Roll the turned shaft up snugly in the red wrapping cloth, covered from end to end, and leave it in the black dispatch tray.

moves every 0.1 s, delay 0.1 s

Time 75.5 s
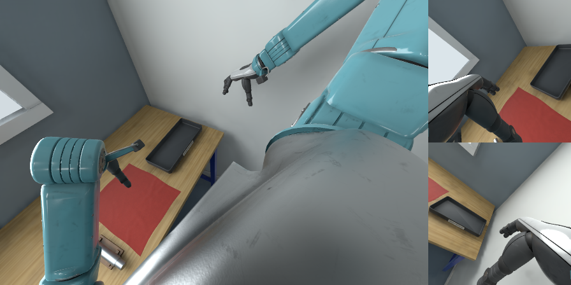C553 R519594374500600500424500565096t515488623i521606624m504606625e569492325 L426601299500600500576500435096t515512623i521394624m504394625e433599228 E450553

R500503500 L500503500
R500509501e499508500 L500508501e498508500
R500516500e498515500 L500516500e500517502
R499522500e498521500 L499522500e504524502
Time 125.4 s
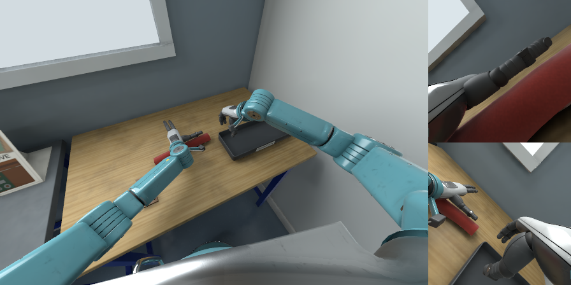C551 R511618360497600505451494587063t515508624i521586625m504586625e587580300 L450644366485588545549546426096t624485539i527357597m504346602e431602264 E488552

L480480478e469508481
L474483470e463508474
L471487463e462508469
R498500499 L470489461e463505466
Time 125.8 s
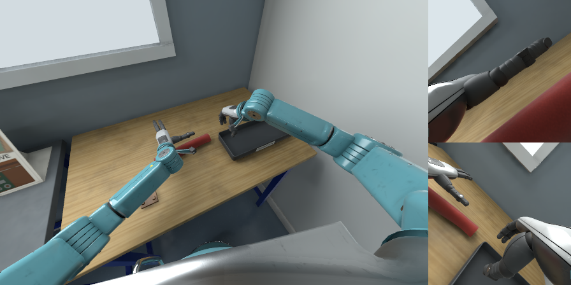C551 R511617360497600505451494587063t515508624i521586625m504586625e587580300 L440637354485588545549547426096t624485539i527357597m504346602e416605254 E488552

R491502497500499500500 L471492459e465503464
R480503495500498500500 L472494458e466500463
R468505493500496500500 L472495458e467496463
R459506491501495500500 L472495458e467492462
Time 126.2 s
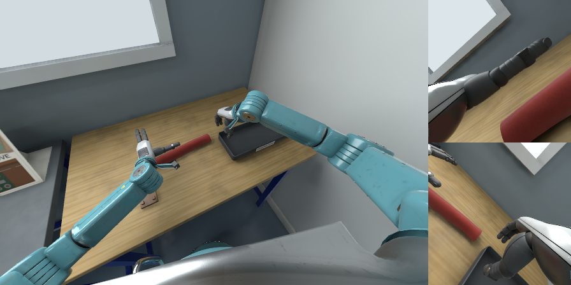C551 R503619358497600504449495586063t515508624i521586625m504586625e581582302 L428633336484588545549547426096t623485539i527357597m504346602e401605238 E488552

R454507489501495500500 L472495458
R451508487501494500500 L472495458
R450508488501494501500 L474495461
R451509488501495501500e463503504 L478496466
